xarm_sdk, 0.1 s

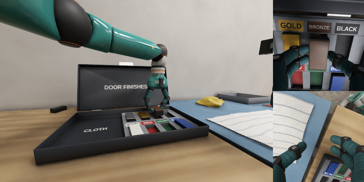R 427 -282 146, 0 0 -100, -69 73 0, 46, tips 0 -32 146, 12 31 146, -12 31 147. L 602 -23 60, 1 0 -100, 35 -94 0, 31, tips 0 24 145, 12 -24 146, -12 -25 147. Base. Camera 192 12 190, 98 14 -13, 14 -99 0
right.set_servo_cartesian([427.1, -281.9, 145.9, 179.8, -0.1, -136.6])
right.set_gripper_position(308)
right.move_thumb(0.0, -32.1, 145.6)
right.move_index(11.5, 30.5, 146.5)
right.move_middle(-11.5, 30.9, 146.7)
left.set_servo_cartesian([601.7, -23.1, 60.0, 180.0, -0.8, 20.6])
left.set_gripper_position(212)
left.move_thumb(0.0, 24.3, 145.0)
left.move_index(11.5, -24.0, 146.5)
left.move_middle(-11.5, -24.5, 146.7)
base.move(0.0, 0.0, 0.0)

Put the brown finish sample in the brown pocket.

right.set_servo_cartesian([419.7, -220.4, 123.9, 179.8, -0.1, -123.1])
right.move_thumb(0.0, -31.3, 145.6)
right.move_index(11.5, 30.6, 146.4)
right.move_middle(-11.5, 30.5, 146.6)
left.set_servo_cartesian([602.5, -22.0, 52.0, 180.0, -0.7, 21.3])
left.set_gripper_position(112)
left.move_thumb(0.0, 15.6, 142.2)
left.move_index(11.5, -17.1, 144.4)
left.move_middle(-11.5, -18.2, 145.4)
base.move(0.0, -0.1, 0.0)
